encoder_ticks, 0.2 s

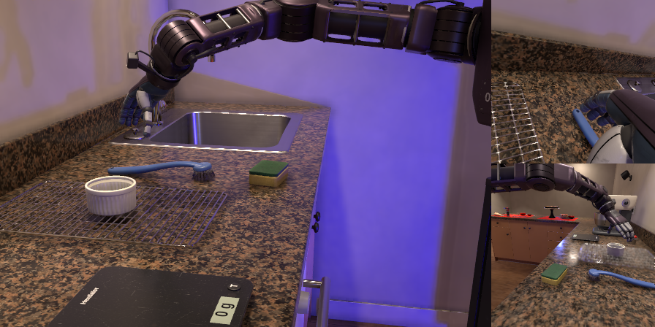R joints 102 49 -117 59 -115 76 -66, 601 -476 142, 25 -2 -97, -5 -100 0, 81, tips 13 -22 97, 17 100 97, 3 101 99, -11 101 95, -23 96 80. Torso joints 724. Camera 1009 491 376, -55 -79 -28, -82 57 1
3203,2604,718,2723,745,2914,1299,81,13,-22,97,17,100,97,3,101,99,-11,101,95,-23,96,80,724

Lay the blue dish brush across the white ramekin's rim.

3245,2617,636,2731,797,2946,1375,81,13,-22,97,17,100,97,3,101,98,-11,101,95,-23,98,78,724
